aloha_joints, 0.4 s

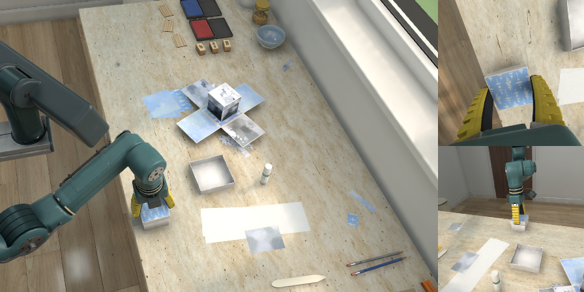R joints -23 -11 80 43 3 -105 113, 423 128 51, 8 9 -99, 100 1 8, 71. Torso joints 179. Camera 272 -518 1168, 27 56 -78, 95 -30 11
[-0.404, -0.188, 1.392, 0.746, 0.051, -1.839, 1.978, 0.77, 0.179]

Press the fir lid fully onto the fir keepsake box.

[-0.427, -0.073, 1.314, 0.643, 0.010, -1.865, 1.988, 0.76, 0.179]
